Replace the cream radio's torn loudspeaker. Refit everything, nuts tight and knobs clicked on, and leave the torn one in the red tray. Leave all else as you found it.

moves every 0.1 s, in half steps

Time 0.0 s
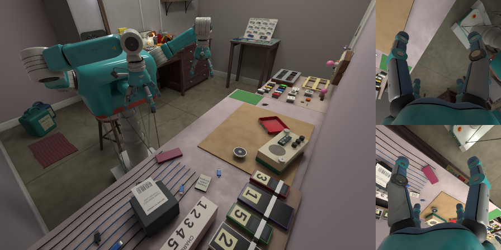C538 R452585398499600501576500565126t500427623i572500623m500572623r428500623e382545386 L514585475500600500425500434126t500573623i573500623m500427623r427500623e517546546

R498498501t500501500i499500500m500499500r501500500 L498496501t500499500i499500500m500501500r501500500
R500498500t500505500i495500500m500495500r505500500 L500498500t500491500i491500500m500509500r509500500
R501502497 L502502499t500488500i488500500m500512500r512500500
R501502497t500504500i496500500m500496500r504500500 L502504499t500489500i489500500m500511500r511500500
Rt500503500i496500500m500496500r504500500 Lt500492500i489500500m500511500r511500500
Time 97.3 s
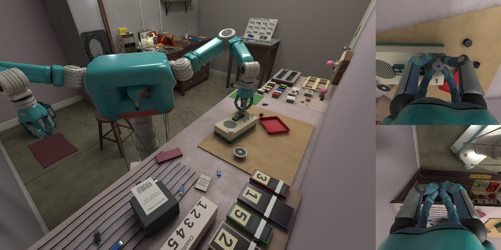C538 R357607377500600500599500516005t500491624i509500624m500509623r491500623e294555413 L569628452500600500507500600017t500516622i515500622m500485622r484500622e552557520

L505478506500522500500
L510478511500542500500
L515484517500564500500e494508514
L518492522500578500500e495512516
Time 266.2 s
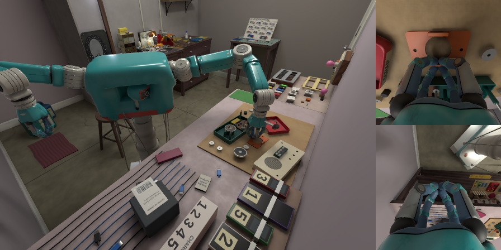C538 R357607377500600500599500516005t500491624i509500624m500509623r491500623e294555413 L577646414500600500492500400007t500511622i510500622m500490622r490500622e566569482

L501500502t500502500i502500500m500498500r498500500
L499498503t500503500i503500500m500497500r497500500
L498490501t500504500i504500500m500496500r496500500
L498480501t500514501i515500501m500485501r485500501
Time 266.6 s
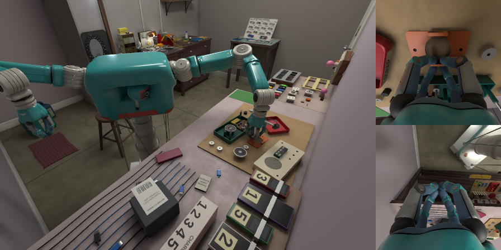C538 R357607377500600500599500516005t500491624i509500624m500509623r491500623e294555413 L576645414500600500491500400014t500515622i514500622m500487622r487500622e566569482

L500464500t500523501i523500501m500477501r477500501
L501450502t500522501i523500501m500477501r476500501
L501440502m500484501
L496436502
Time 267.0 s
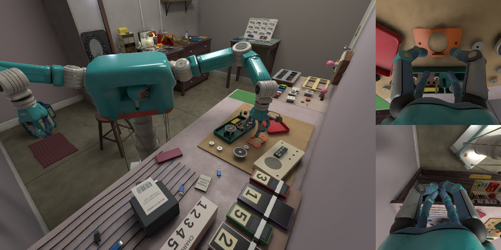C538 R357607377500600500599500516005t500491624i509500624m500509623r491500623e294555413 L576634414500600500492500400061t500538623i537500623m500463623r463500623e565567484

L485440506500498500500
L470444511500496500500
L445458520500492500500m500499500
L424474526500488500500
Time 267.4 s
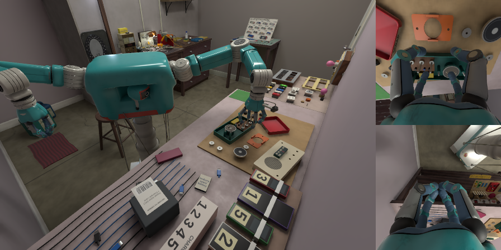C538 R357607377500600500599500516005t500491624i509500624m500509623r491500623e294555413 L567624417500600500496500400064t500539623i539500623m500461623r461500623e564563488

L412490530500486500500
L414500529500486500500
L432512524501490502500
L455520517501492502500
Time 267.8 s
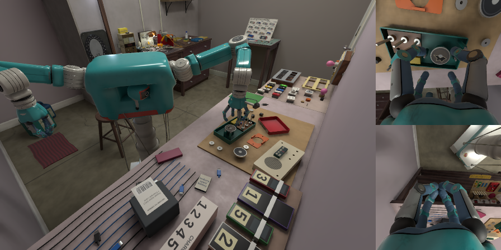C538 R357607377500600500599500516005t500491624i509500624m500509623r491500623e294555413 L551626422501600500505500400064t500539623i539500623m500461623r461500623e563560493

L478520509
L493514504
L498506501
hold
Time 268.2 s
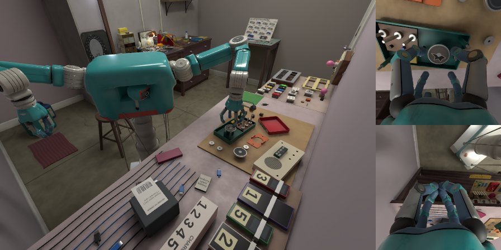C538 R357607377500600500599500516005t500491624i509500624m500509623r491500623e294555413 L549629423500600500506500400064t500539623i539500623m500461623r461500623e563561492

hold
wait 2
L498510501
L498524501
L499538503
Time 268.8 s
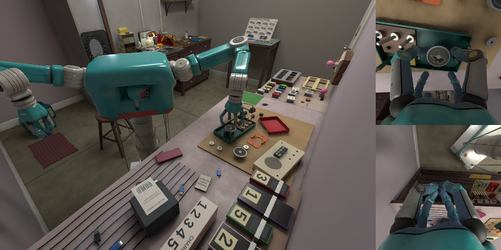C538 R357607377500600500599500516005t500491624i509500624m500509623r491500623e294555413 L549632423501600500506500400064t500539623i539500623m500461623r461500623e563561492

L499542503
L498534501
L498520501
L500508500
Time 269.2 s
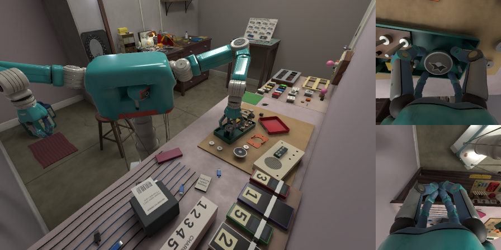C538 R357607377500600500599500516005t500491624i509500624m500509623r491500623e294555413 L549639423501600500506500400064t500539623i539500623m500461623r461500623e564563490

hold
hold
L499498503
Lt500496500i496500500m500504500r504500500
Lt500495500i495500500m500505500r505500500
